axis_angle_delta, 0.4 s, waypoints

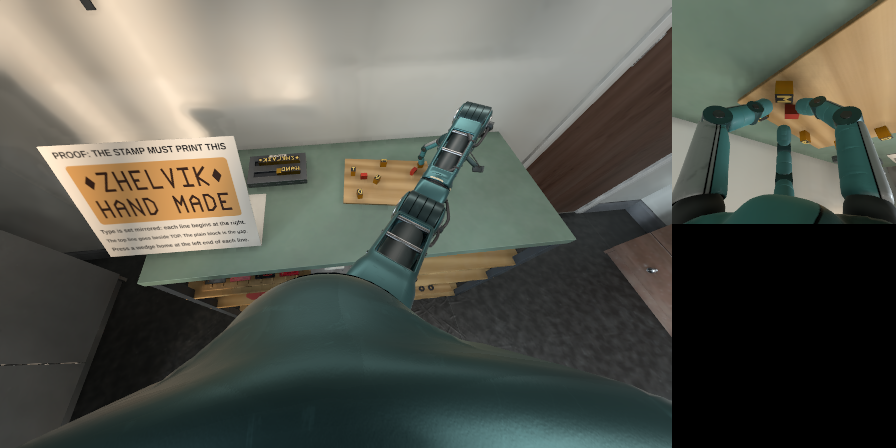R 598 -367 55, 27 25 -93, -25 95 18, 32, tips 0 -24 152, 21 12 152, -21 12 153. Base. Camera 97 -7 599, 50 -5 -86, -11 -99 0

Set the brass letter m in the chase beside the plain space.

position: 0.0 0.0 -1.5; gripper: 2.7; thumb: 0.0 0.3 0.0; index: -0.3 -0.2 0.0; middle: 0.4 -0.3 0.0
base: 0.0 0.0 0.0
